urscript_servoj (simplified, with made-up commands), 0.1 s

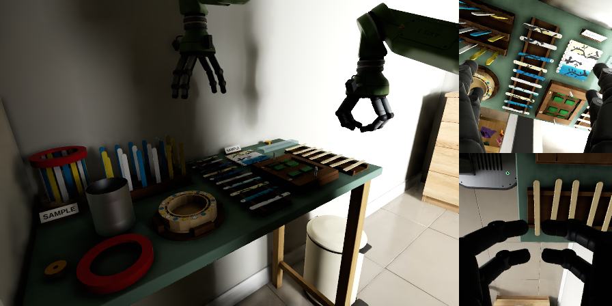R joints -3 -23 12 123 121 147 120, 317 -184 116, 0 1 -100, 100 7 0, 13, tips 18 -14 131, 18 14 130, -18 14 130, -18 -14 130. L joints -5 11 66 27 48 -132 162, 588 152 234, 0 0 -100, 32 -95 0, 126, tips 18 74 147, 18 -74 147, -18 -74 147, -18 74 147. Torso joints 806. Base. Camera -18 440 280, 81 -50 -33, -54 -84 -4
right: servoj([-0.0493, -0.4007, 0.2182, 2.1417, 2.1163, 2.5643, 2.0906])
right: rq_move(230)
right: set_thumb([0.018, -0.014, 0.131])
right: set_index([0.018, 0.014, 0.130])
right: set_middle([-0.018, 0.014, 0.130])
right: set_ring([-0.018, -0.014, 0.130])
left: servoj([-0.0899, 0.1939, 1.1518, 0.4790, 0.8449, -2.3044, 2.8279])
left: rq_move(0)
left: set_thumb([0.018, 0.074, 0.147])
left: set_index([0.018, -0.074, 0.147])
left: set_middle([-0.018, -0.074, 0.147])
left: set_ring([-0.018, 0.074, 0.147])
set_torso([0.806])
set_base([0.000, 0.000, 0.0000])

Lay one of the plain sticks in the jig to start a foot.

right: servoj([-0.0489, -0.4074, 0.2364, 2.1463, 2.0874, 2.5997, 2.0617])
right: rq_move(228)
right: set_thumb([0.018, -0.015, 0.131])
right: set_index([0.018, 0.015, 0.130])
right: set_middle([-0.018, 0.015, 0.130])
right: set_ring([-0.018, -0.015, 0.130])
left: servoj([-0.0904, 0.1935, 1.1675, 0.4717, 0.8521, -2.3157, 2.8361])
set_torso([0.780])
set_base([0.000, 0.000, 0.0001])
